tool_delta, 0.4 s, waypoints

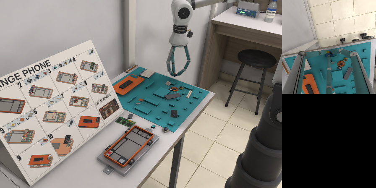R 177 584 1043, 0 100 0, 23 0 -97, 20, tips 0 -16 199, 15 9 199, -14 8 199. Base. Camera 626, 1 56 83, 100 -3 0

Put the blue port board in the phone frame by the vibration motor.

R405618485500500494485t500507498i490494497m509495497 B500500500
